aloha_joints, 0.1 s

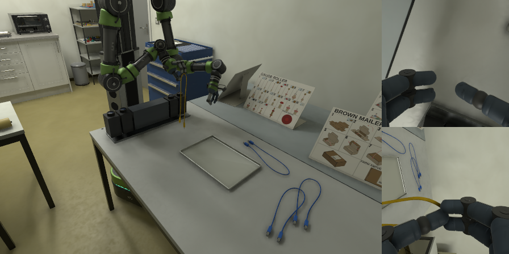R joints -62 -18 138 -45 -108 65, 388 -87 1106, 92 -36 -14, 13 -5 99, 0, tips 0 -5 127, 12 3 129, -12 4 130. L joints -7 6 95 40 -96 100, 494 102 872, 0 0 -100, -5 -100 0, 22, tips 0 20 129, 12 -19 131, -12 -18 131. Torso joints 695. Base. Camera 918 -1148 1479, -35 78 -51, 90 43 3
[-0.115, 0.104, 1.658, 0.699, -1.678, 1.743, 0.17, 0.000, 0.020, 0.129, 0.012, -0.019, 0.131, -0.012, -0.018, 0.131, -1.090, -0.307, 2.405, -0.777, -1.889, 1.126, 0.00, 0.000, -0.005, 0.127, 0.012, 0.003, 0.129, -0.012, 0.004, 0.130, 0.695, 0.000, 0.000, 0.000]

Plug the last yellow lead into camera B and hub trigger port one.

[-0.116, 0.106, 1.655, 0.699, -1.676, 1.743, 0.17, 0.000, 0.020, 0.130, 0.012, -0.019, 0.131, -0.012, -0.018, 0.131, -1.090, -0.308, 2.405, -0.776, -1.888, 1.127, 0.00, 0.000, 0.002, 0.122, 0.012, -0.002, 0.126, -0.012, -0.002, 0.125, 0.695, 0.000, 0.000, 0.000]
